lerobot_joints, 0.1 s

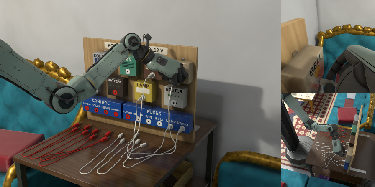R joints 22 40 84 -25 -79 76, 778 -354 302, 58 -4 -81, -3 -100 3, 0, tips 20 44 128, 25 69 132, 8 55 75, -14 52 67. Torso joints 645. Base. Camera -470 -949 694, 81 50 -31, 52 -85 -1
{"j1.pos": 21.9, "j2.pos": 40.2, "j3.pos": 83.8, "j4.pos": -25.4, "j5.pos": -79.3, "j6.pos": 76.3, "grip.pos": 0, "thumb_x.pos": 19.9, "thumb_y.pos": 44.3, "thumb_z.pos": 128.1, "index_x.pos": 24.6, "index_y.pos": 68.7, "index_z.pos": 132.1, "middle_x.pos": 8.2, "middle_y.pos": 54.7, "middle_z.pos": 75.4, "ring_x.pos": -13.5, "ring_y.pos": 51.7, "ring_z.pos": 66.9, "t1.pos": 645.2, "forward.pos": 0.0, "left.pos": 0.0, "turn_left.pos": 0.0}

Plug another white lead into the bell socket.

{"j1.pos": 21.6, "j2.pos": 39.2, "j3.pos": 84.1, "j4.pos": -24.9, "j5.pos": -75.7, "j6.pos": 79.2, "grip.pos": 0, "thumb_x.pos": 25.7, "thumb_y.pos": 67.1, "thumb_z.pos": 114.2, "index_x.pos": 29.4, "index_y.pos": 44.6, "index_z.pos": 114.9, "middle_x.pos": 8.2, "middle_y.pos": 54.7, "middle_z.pos": 75.5, "ring_x.pos": -13.5, "ring_y.pos": 51.7, "ring_z.pos": 67.0, "t1.pos": 645.4, "forward.pos": -0.1, "left.pos": 0.0, "turn_left.pos": 0.0}
